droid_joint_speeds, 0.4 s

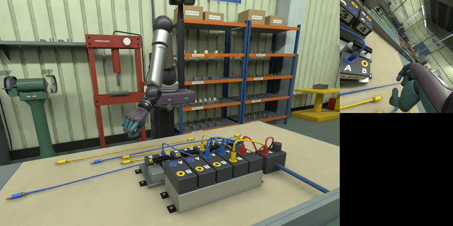R joints 26 44 -7 112 25 -32 -27, 504 -335 934, 6 -40 -91, 80 -52 29, 11, tips 17 29 106, 17 65 108, 6 44 74, -10 40 66, -21 39 59. Torso joints 744. Base. Camera 1193 -436 1212, -90 35 -25, 37 93 -3

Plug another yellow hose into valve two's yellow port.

[-0.19, 0.15, -0.24, -0.08, -0.03, 0.06, -0.49, 0.89, 0.000, 0.000, 0.000, 0.000, 0.000, 0.000, 0.000, 0.000, 0.000, 0.000, 0.000, 0.000, 0.000, 0.000, 0.000, 0.002, 0.000, 0.000, 0.000]
